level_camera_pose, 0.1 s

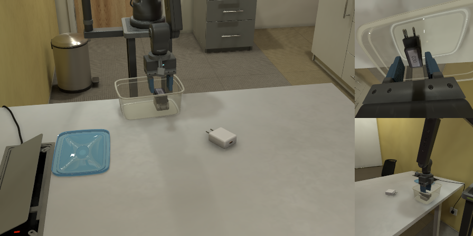R -57 647 1340, 0 100 0, -97 0 -25, 49. Camera 721, 0 50 87, 100 0 0
R486662585500600500403500475049

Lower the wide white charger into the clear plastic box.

R490653580500600500405500469080
